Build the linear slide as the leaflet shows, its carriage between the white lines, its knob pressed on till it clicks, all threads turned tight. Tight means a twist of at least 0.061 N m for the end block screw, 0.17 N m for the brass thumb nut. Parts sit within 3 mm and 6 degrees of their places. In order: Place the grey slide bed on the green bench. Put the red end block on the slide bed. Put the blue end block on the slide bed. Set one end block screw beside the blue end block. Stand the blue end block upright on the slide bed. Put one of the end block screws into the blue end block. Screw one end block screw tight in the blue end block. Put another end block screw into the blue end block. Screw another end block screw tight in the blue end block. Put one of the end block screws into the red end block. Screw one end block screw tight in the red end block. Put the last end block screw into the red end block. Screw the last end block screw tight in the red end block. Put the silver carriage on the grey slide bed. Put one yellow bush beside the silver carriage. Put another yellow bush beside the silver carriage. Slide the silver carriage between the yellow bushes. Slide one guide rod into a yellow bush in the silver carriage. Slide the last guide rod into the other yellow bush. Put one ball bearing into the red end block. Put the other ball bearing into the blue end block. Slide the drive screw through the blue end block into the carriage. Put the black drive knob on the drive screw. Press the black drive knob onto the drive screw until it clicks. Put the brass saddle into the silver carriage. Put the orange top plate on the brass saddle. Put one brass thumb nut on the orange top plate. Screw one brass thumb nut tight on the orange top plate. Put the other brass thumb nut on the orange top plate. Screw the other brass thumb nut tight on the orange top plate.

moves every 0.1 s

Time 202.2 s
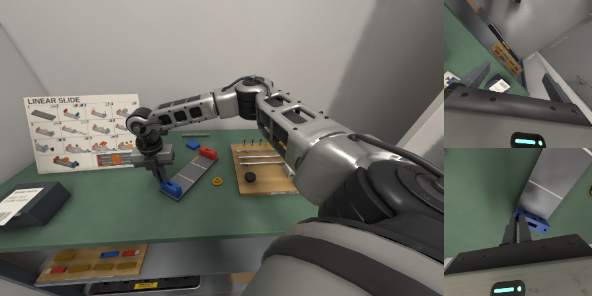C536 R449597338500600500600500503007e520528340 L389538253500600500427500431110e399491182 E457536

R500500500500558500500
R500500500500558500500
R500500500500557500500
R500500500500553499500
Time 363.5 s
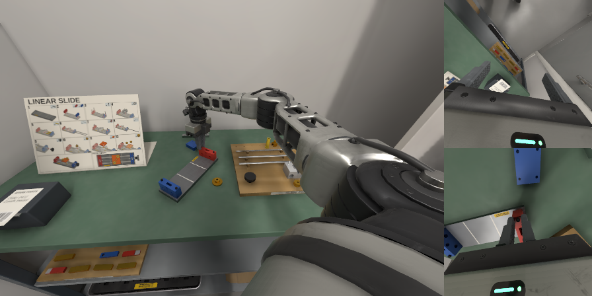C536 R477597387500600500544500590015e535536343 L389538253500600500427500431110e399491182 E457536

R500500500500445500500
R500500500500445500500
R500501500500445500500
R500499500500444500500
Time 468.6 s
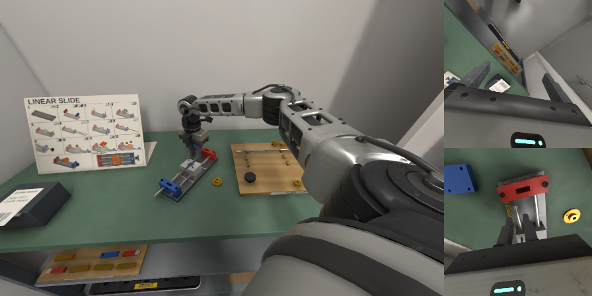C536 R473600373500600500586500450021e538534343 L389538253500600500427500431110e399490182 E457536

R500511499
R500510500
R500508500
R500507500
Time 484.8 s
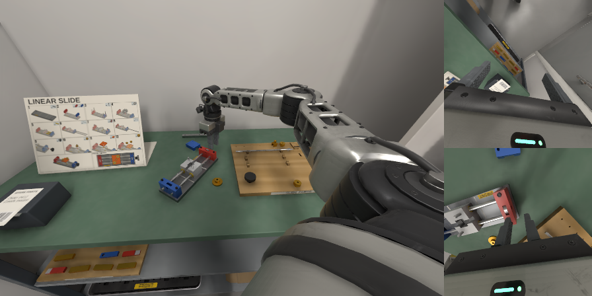C536 R494593385500600500557500582027e550534343 L389538253500600500427500431110e399490182 E457536

R548494510500512500500
R550497509500512500500e535496491
R551499509500512500500
R551500508500512500500
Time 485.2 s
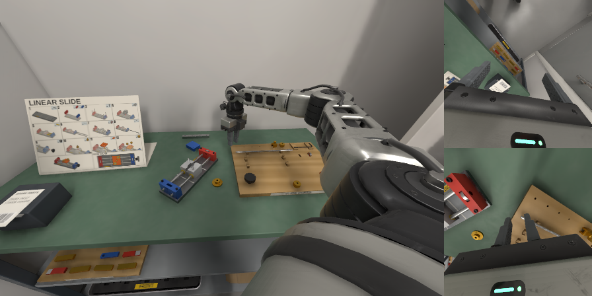C536 R516593389500600500571500570027e565534339 L389539253500600500427500431110e399491182 E457536

R551500506500512499500
R551500505500512499500
R551501504500512500500
R551501503500512500500
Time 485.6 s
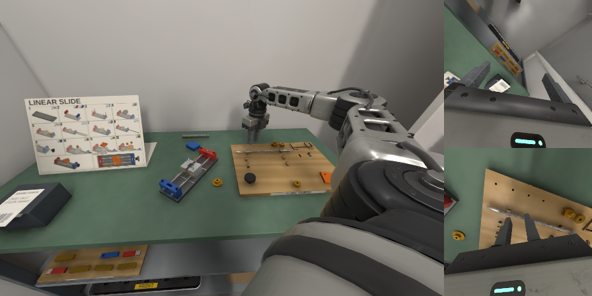C536 R536593391500600500582500558027e578534333 L389539253500600500427500431110e399491182 E457536

R551501501500512500500
R551501500500512500500
R551501499500512500500
R551502498500512499500
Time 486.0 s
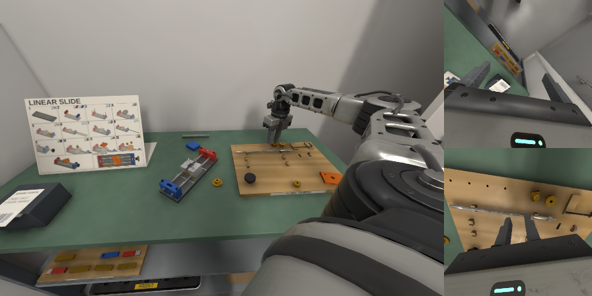C536 R561594391500600500592500540027e588534326 L389539253500600500427500431110e399491182 E457536

R551502497500512499500e517503484
R551502496500512500500e516503484
R551503494500512500500e514502485
R550504493500512500500e513501486
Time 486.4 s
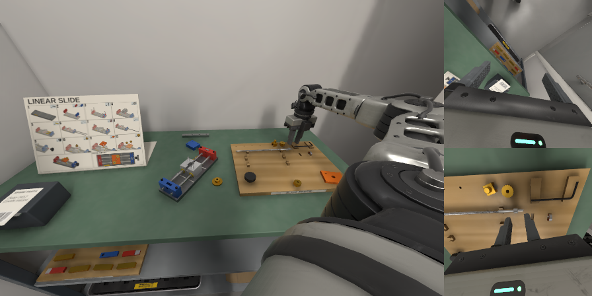C536 R581593389500600500597500524027e595533319 L389538253500600500427500431110e399490182 E457536

R549505492500512500500e511501487
R545506491500511500500e509502489 Le499500500
R538508491500510500500
R522505495
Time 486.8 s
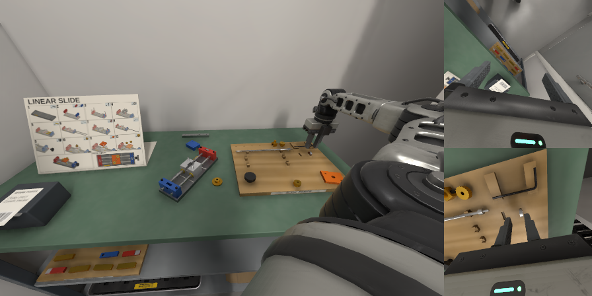C536 R601597385499600500600501506027e600534314 L389538253500600500427500431110e399491182 E457536

R508502498
R500500501500500499500
hold
hold
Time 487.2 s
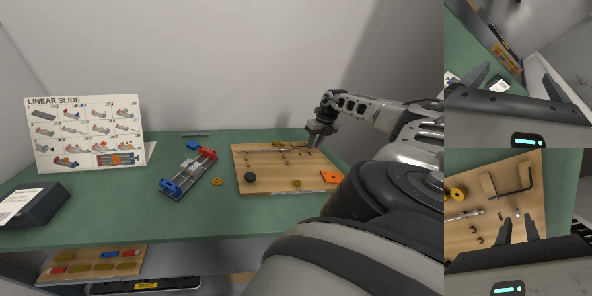C536 R602597385500600500600500506027e600534314 L389538253500600500427500431110e399491182 E457536

R500509500
R499517500
R500516500500499500500
R500510500
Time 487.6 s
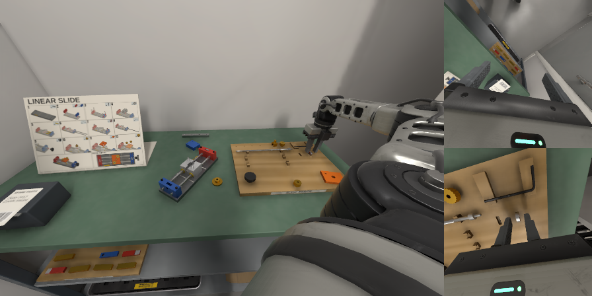C536 R602602385500600500600500507027e599534315 L389538253500600500427500431110e399491182 E457536

R500505500
hold
hold
R500500500500500500473
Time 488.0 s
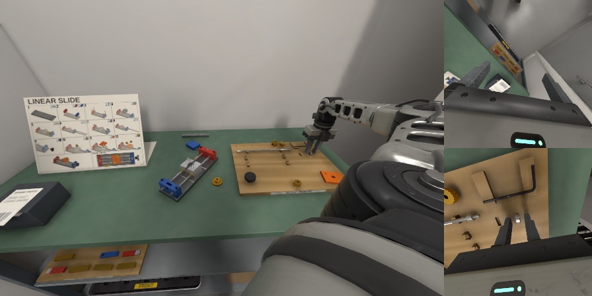C536 R602603385500600500600500507026e599534315 L389538253500600500427500431110e399491182 E457536

hold
hold
hold
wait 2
R499492500
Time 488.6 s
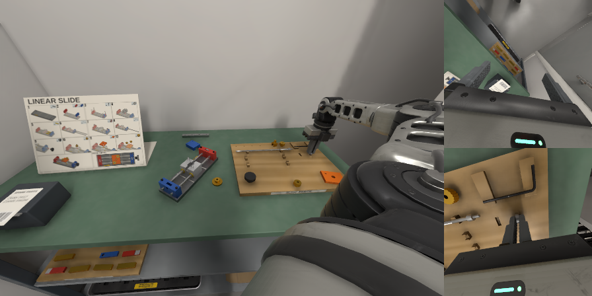C536 R602603385500600500600500507007e599534315 L389538253500600500427500431110e399491182 E457536

R496485499500497500500
R483484494500485500500
R470486489500474500500
R462490487500468500500
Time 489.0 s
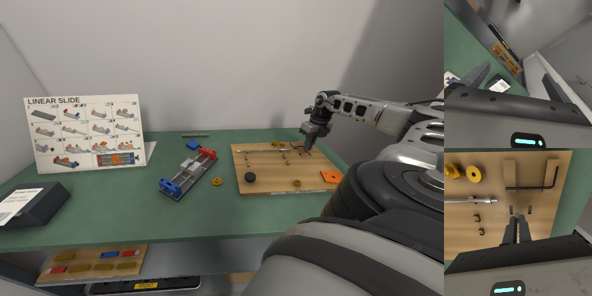C536 R593596382501600501594499534007e601534312 L389538253500600500427500431110e399491182 E457536

R459493486499466500500
R458494485499466501500e503503496 Le500499500
R458495485500466501500
R458496486500466501500
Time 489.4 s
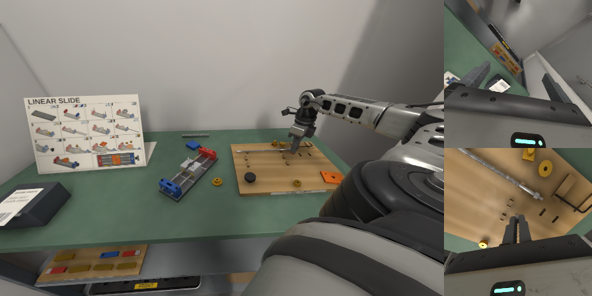C536 R574594376500600501565499576007e603534309 L389538253500600500427500431110e399491182 E457536

R458496485499466500500
R458496485499467500500
R458497485500467500500
R458497485500466500500
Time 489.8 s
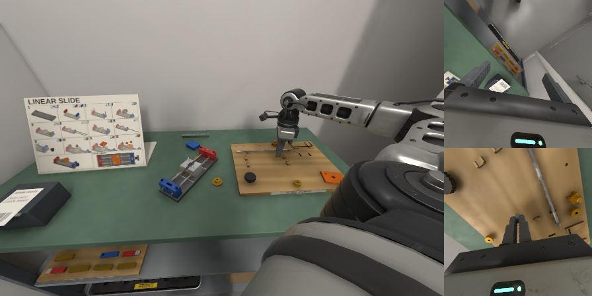C536 R556593369501600500518499598007e601534312 L389538253500600500427500431110e399491182 E457536

R458497486500466501500
R457497486499466501500
R458497485499466500500
R458497485500466500500
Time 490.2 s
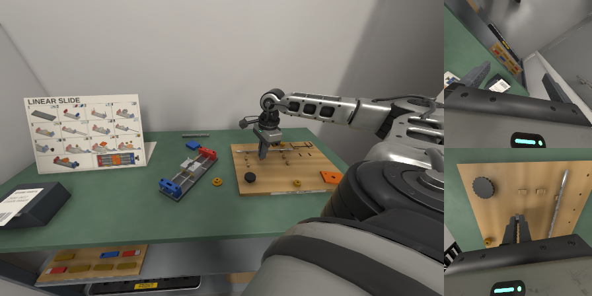C536 R537591363500600500467500594007e596533319 L389538253500600500427500431110e399491182 E457536

R458498485500467500500
R458498486500467500500
R458497486500466501500
R458497485500466501500
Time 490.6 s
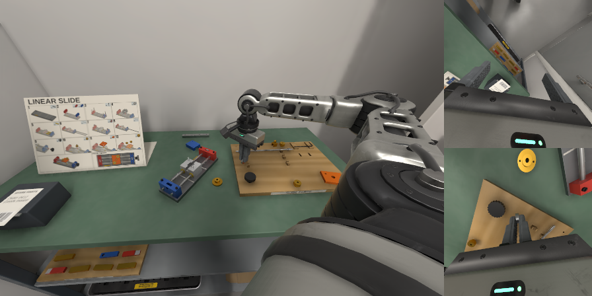C536 R519590356500600500424500565007e587534327 L389538253500600500427500431110e399491182 E457536

R458498485500466500500e471496521 Le500500500
R458499486500466500500
R457498486500466500500
R458499485499467500500
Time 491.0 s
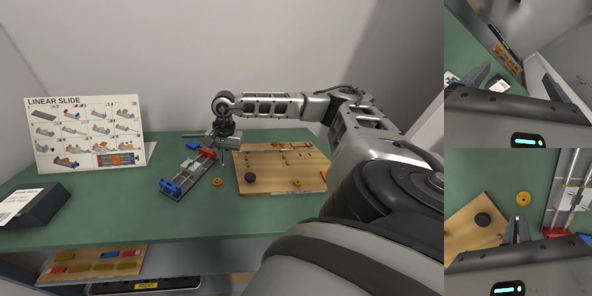C536 R500589350500600500402500519007e573533336 L389538253500600500427500431110e399491182 E457536

R458498485500467500500
R458498485500466501500
R458499485500466501500
R458499485500466500500e459498509
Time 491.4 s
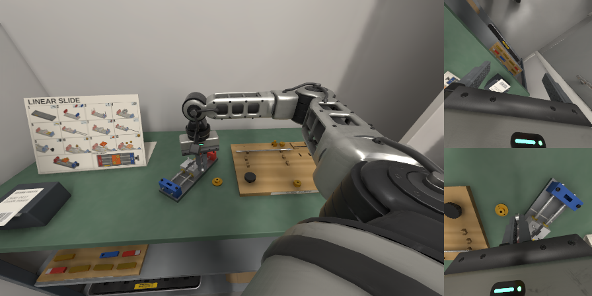C536 R482589343500600500405500468007e556533342 L389538253500600500427500431110e399491182 E457536

R458499486500466500500e458496506
R457500486500466501500e457496503
R458501485500467501500e459501501
R462502486500469500500e462503499
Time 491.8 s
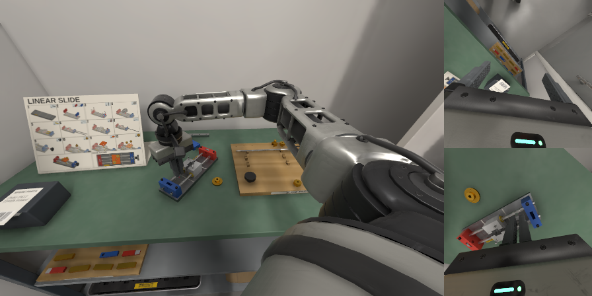C536 R465589337500600500429500430007e537531343 L389538253500600500427500431110e399490182 E457536

R467504489500472500500e467502497
R480504494500483501500e480501497
hold
hold
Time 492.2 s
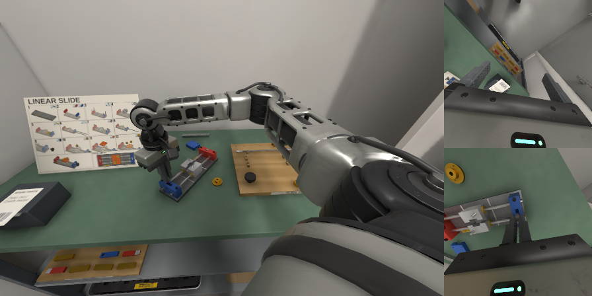C536 R456590334500600500450500413007e528532342 L389538253500600500427500431110e399491182 E457536

hold
R500500499506500496500
R499501499512500493500
R499502499513500492500
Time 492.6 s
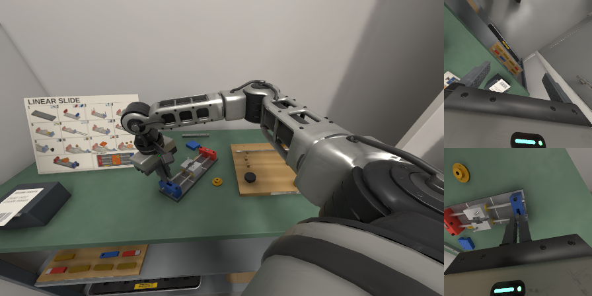C536 R456590334506599511450513414007e524531342 L389538253500600500427500431110e399491182 E457536

R500503500512500493500
R501504500507500496500
R500505499
R500505500
